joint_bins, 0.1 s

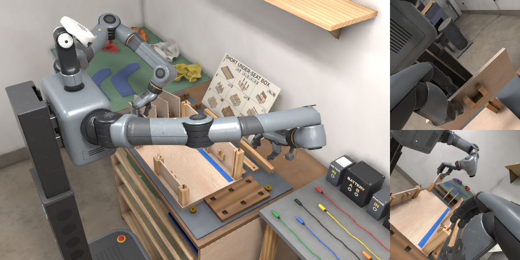R joints 87 70 -92 33 161 -115 -107, 545 -448 301, -5 31 -95, -17 94 31, 46, tips 17 16 123, 26 78 125, 6 78 125, -13 40 66. L joints 99 56 -101 112 -46 83 52, 319 63 211, 0 -6 -100, 99 -13 1, 0, tips 17 -39 123, 24 -56 124, 6 -54 124, -13 -51 121. Torso joints 708. Base. Camera -204 -1165 1196, 42 66 -62, 84 -54 1

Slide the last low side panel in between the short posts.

128 128 128 129 128 128 128 121 128 128 128 128 128 128 128 128 128 128 128 128 130 117 131 124 132 123 135 0 128 128 128 128 128 128 128 128 128 128 128 128 128 128 128 128
